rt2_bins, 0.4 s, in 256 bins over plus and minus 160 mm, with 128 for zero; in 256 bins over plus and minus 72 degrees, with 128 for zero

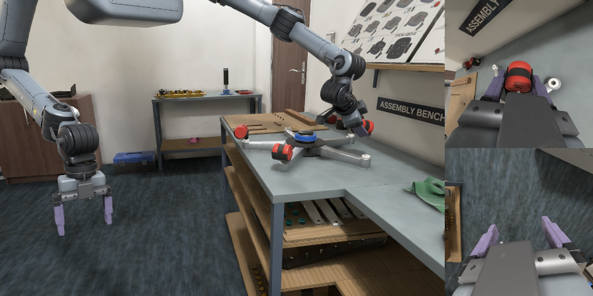R 171 -295 -12, 4 -11 -99, -21 -97 10, 94. L 533 501 131, 14 78 -60, 46 -59 -66, 57. Base. Camera 836 -503 363, -66 69 -30, 73 68 -3

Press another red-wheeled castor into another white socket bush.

0 128 128 128 128 128 128 0 161 128 119 111 70 180 127 128 128 128
